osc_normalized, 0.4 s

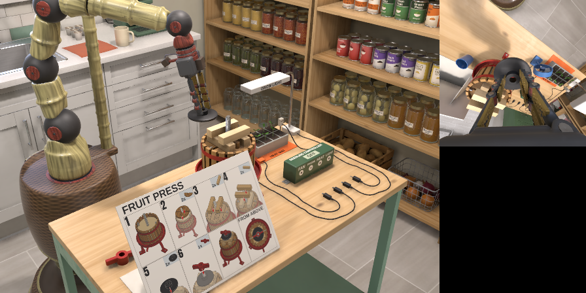R 446 316 284, 19 12 -97, -54 84 0, 35. Base. Camera 1558 -581 948, -65 57 -50, 66 75 -1

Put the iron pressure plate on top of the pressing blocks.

[0.430, -0.055, 0.406, 0.001, -0.004, -0.114, 0.64, 0.000, 0.000, 0.000]
